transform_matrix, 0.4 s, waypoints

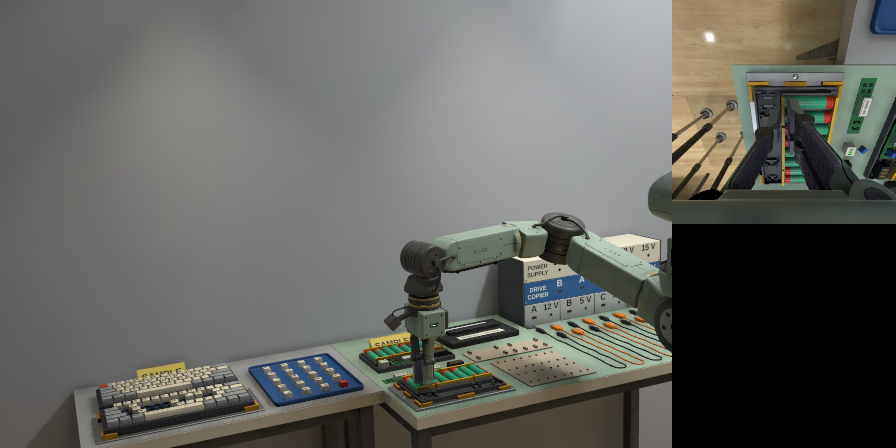R 621 319 851, 2 0 -100, 97 -26 2, 8. Camera -548 1328 1453, 81 -56 -18, -58 -82 -6
matrix: 0.256 0.966 0.024 0.621 0.967 -0.256 -0.002 0.319 0.005 0.024 -1.000 0.851; gripper: 0.008

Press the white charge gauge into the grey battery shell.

matrix: -0.136 0.991 0.015 0.641 0.991 0.136 -0.003 0.293 -0.005 0.015 -1.000 0.866; gripper: 0.027
